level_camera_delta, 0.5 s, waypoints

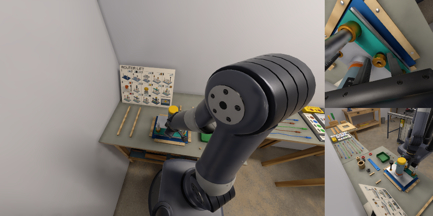R 54 630 311, -4 96 28, -58 20 -79, 38. Base. Head 9 52. Camera 707, 0 79 62, 100 0 0

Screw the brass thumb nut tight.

R500501500496399472500 B500500500 E499500
